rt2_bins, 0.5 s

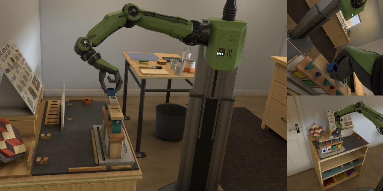R 427 -501 245, 37 21 -90, -35 93 8, 26, tips 16 26 124, 21 68 125, 4 67 125, -10 40 67. Base. Camera 1698 -236 701, -94 -9 -34, -12 99 8

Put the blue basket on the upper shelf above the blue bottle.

0 127 127 123 127 129 127 223 128 128 128 128 128 128 128 128 128 128 128 128 128 128 128
